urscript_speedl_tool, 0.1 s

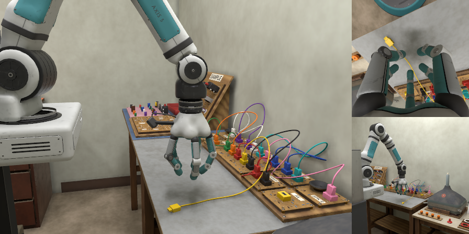R 37 288 687, 0 100 0, 87 0 48, 44, tips 0 -30 147, 36 -12 147, 18 24 147, -18 24 147, -37 -12 147. Base. Camera 373, 0 22 98, 100 0 0

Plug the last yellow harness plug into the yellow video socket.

speedl(in_tool([-0.098, -0.217, 0.033, 0.01, 0.00, -0.22]), a=5)
rq_move(195)
set_thumb([0.000, 0.052, -0.019])
set_index([0.018, 0.000, -0.019])
set_middle([-0.042, -0.053, -0.031])
set_ring([0.040, -0.051, -0.030])
set_little([-0.025, -0.009, -0.019])
set_base([0.000, 0.000, 0.00])
